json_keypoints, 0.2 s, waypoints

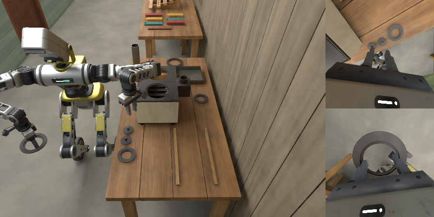R 357 -165 64, 0 0 -100, -71 -71 0, 71. L 331 398 256, 1 0 -100, 74 -68 1, 30. Base. Camera 1196 526 1065, -73 3 -68, 4 100 -1
{"right": {"points": [356.7, -164.9, 183.8, 388.6, -133.2, 63.7, 324.6, -197.5, 64.0]}, "left": {"points": [329.9, 398.9, 376.4, 348.8, 381.6, 256.6, 312.2, 415.1, 256.3]}, "base": [0.0, 0.0, 0.000]}

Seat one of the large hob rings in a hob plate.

{"right": {"points": [356.7, -164.8, 185.3, 390.0, -131.8, 65.1, 323.3, -198.7, 65.5]}, "left": {"points": [329.9, 399.1, 376.4, 348.8, 381.7, 256.6, 312.2, 415.2, 256.2]}, "base": [-2.1, 0.0, 0.000]}
